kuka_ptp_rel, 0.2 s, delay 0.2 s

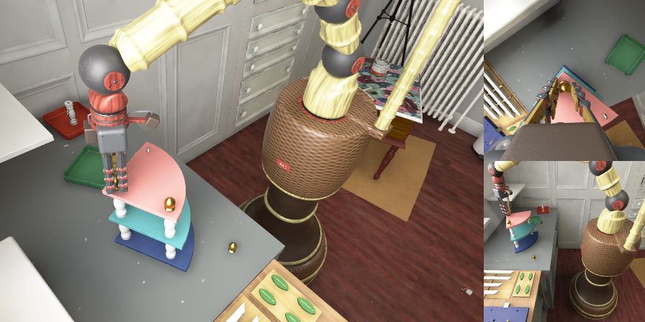R joints 9 35 20 62 -1 60 18, 765 -122 1031, 5 -2 -100, -44 -90 0, 27. Torso joints 248. Base. Camera 997 371 1628, -59 -41 -70, -67 73 14

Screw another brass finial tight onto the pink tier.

GRIP(0.0)
